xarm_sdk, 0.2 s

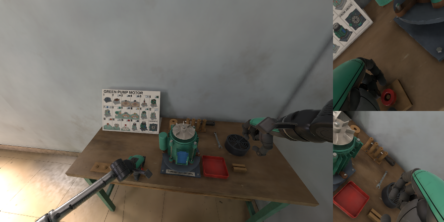R 400 -236 317, 0 -1 -100, 99 14 0, 16, tips 17 25 107, 17 69 108, 6 44 74, -10 40 66, -21 39 59. L 430 184 12, 0 -1 -100, -100 8 0, 24, tips 16 -19 107, 17 -74 108, 6 -43 74, -10 -40 66, -21 -39 59. Base. Camera 108 10 648, 81 9 -59, 11 -99 0
right.set_servo_cartesian([399.6, -236.0, 317.4, -179.9, 0.5, 97.8])
right.set_gripper_position(141)
right.move_thumb(17.0, 25.4, 106.7)
right.move_index(17.4, 68.9, 108.1)
right.move_middle(6.3, 43.7, 74.3)
right.move_ring(-10.0, 40.0, 65.9)
right.move_little(-21.4, 38.8, 59.4)
left.set_servo_cartesian([430.3, 183.9, 12.0, -179.8, -0.3, -94.9])
left.set_gripper_position(217)
left.move_thumb(16.1, -19.5, 106.9)
left.move_index(16.6, -74.4, 108.1)
left.move_middle(6.5, -43.5, 74.0)
left.move_ring(-9.9, -40.2, 65.9)
left.move_little(-21.1, -39.0, 59.3)
base.move(0.0, 0.0, 0.0)

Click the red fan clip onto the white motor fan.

right.set_servo_cartesian([399.7, -235.9, 317.4, -179.9, 0.5, 97.8])
right.set_gripper_position(143)
right.move_thumb(16.9, 24.7, 106.7)
right.move_middle(6.3, 43.7, 74.4)
right.move_ring(-10.0, 40.1, 65.5)
right.move_little(-21.2, 38.9, 59.5)
left.set_servo_cartesian([430.4, 183.8, 10.7, -179.7, -0.3, -94.8])
left.set_gripper_position(153)
left.move_thumb(17.1, -25.5, 106.9)
left.move_index(16.6, -69.4, 108.1)
left.move_middle(6.4, -43.2, 74.2)
left.move_ring(-9.9, -40.3, 66.1)
left.move_little(-20.7, -39.0, 59.2)
base.move(-0.1, 0.0, 0.0)
